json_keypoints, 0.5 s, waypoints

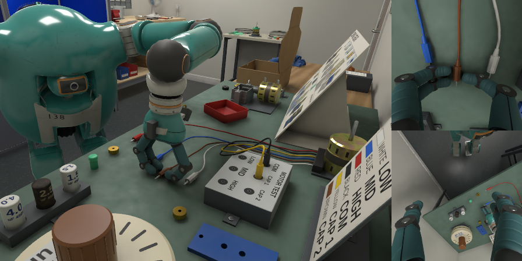R 355 -110 333, 0 0 -100, 0 100 0, 126, tips 0 -75 146, 12 74 147, -12 74 147. L 608 91 3, -1 -5 -100, 92 39 -3, 18, tips 0 18 129, 12 -17 130, -12 -17 130. Base. Camera 1033 -115 338, -75 50 -44, 53 84 5
{"right": {"points": [355.3, -109.6, 452.6, 355.3, -182.6, 332.6, 355.3, -36.5, 332.6], "thumb": [0.0, -74.9, 145.6], "index": [11.5, 73.6, 146.7], "middle": [-11.5, 73.6, 146.7]}, "left": {"points": [610.1, 96.6, 122.8, 626.0, 98.5, 2.4, 590.8, 83.6, 3.6], "thumb": [0.0, 18.0, 128.9], "index": [11.5, -17.4, 130.4], "middle": [-11.5, -17.3, 130.4]}, "base": [0.0, 0.0, 0.000]}

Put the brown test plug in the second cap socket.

{"right": {"points": [355.3, -109.7, 452.6, 355.3, -182.7, 332.6, 355.4, -36.6, 332.6]}, "left": {"points": [602.3, 110.0, 119.6, 620.6, 112.3, -0.5, 585.2, 97.3, -0.1], "thumb": [0.0, 18.8, 129.3], "index": [11.5, -17.9, 130.7], "middle": [-11.5, -17.2, 130.4]}}
